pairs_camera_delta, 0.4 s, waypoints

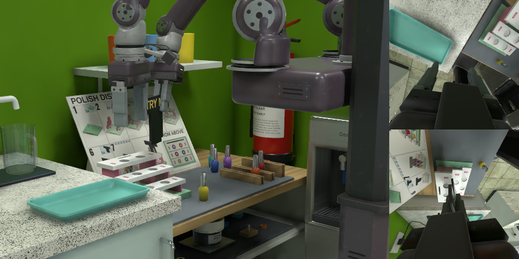R -94 -62 1611, -12 99 -11, 92 7 -40, 10. L -137 -25 1263, 0 98 19, 41 -18 90, 73. Base. Camera 493, 0 -98 -19

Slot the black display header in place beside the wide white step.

R: position x=-75 y=+24 z=-15 rotation rx=+0.1 ry=+14.8 rz=+3.9 grip=-10 | L: position x=+0 y=+0 z=+0 | base forward=+0 left=+0 turn_left=+0.0
